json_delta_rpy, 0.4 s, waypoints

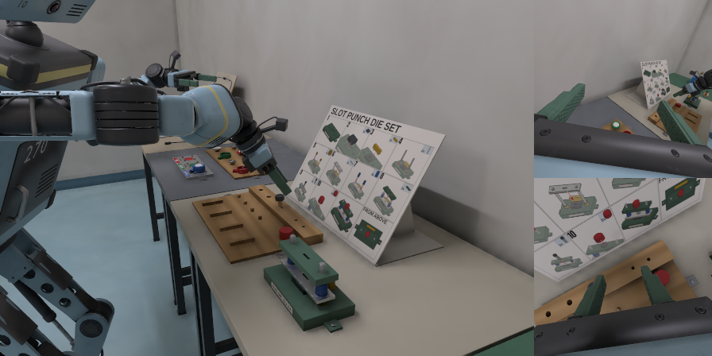R 663 -11 915, 56 6 -83, 7 -100 -2, 54. L 421 552 1110, 89 -44 -7, -44 -90 -4, 110. Camera 596 -922 1260, 3 94 -34, 100 -4 -2

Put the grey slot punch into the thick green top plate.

{"right": {"position": {"x": -5.8, "y": 62.6, "z": -8.3}, "rotation": {"roll": -0.9, "pitch": -1.7, "yaw": 15.8}}, "left": {"position": {"x": -0.1, "y": 0.2, "z": -0.4}}}
